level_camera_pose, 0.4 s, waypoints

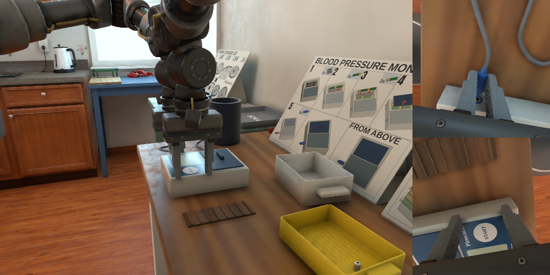R -29 253 543, 0 100 0, -96 0 -29, 54. L -79 279 701, 0 100 0, 96 0 29, 12. Camera 310, 0 32 95, 100 1 0
R493563386500600500404500471054 L480570425500600500596500529012

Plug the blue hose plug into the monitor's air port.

R493564385500600500404500471054 L481570423500600500596500529000
